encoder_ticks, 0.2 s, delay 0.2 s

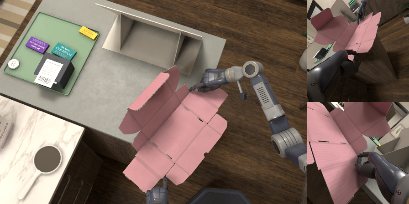R joints 35 37 -19 60 59 -76 -69, 594 -271 878, 16 18 -97, 65 72 24, 0, tips 33 78 94, 28 111 121, 6 40 64, -10 37 58, -22 37 54. L joints 42 -13 -19 117 39 -82 -63, 378 161 877, 16 -13 -98, -72 66 -20, 0, tips 32 -78 94, 28 -109 121, 5 -40 64, -10 -38 59, -22 -38 55. Torso joints 629. Base. Camera 358 223 2096, 26 -22 -94, -64 -77 0
2443,2474,1835,2736,2715,1185,1259,0,33,78,94,28,111,121,6,40,64,-10,37,58,-22,37,54,2522,1901,1827,3381,2496,1112,1328,0,32,-78,94,28,-109,121,5,-40,64,-10,-38,59,-22,-38,55,629,0,0,2048

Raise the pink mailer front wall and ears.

2442,2474,1834,2735,2714,1184,1259,0,33,78,94,30,109,121,6,40,64,-10,37,58,-22,37,54,2521,1903,1825,3381,2495,1112,1332,0,32,-77,95,29,-112,121,5,-40,65,-10,-38,59,-22,-37,55,629,0,0,2048
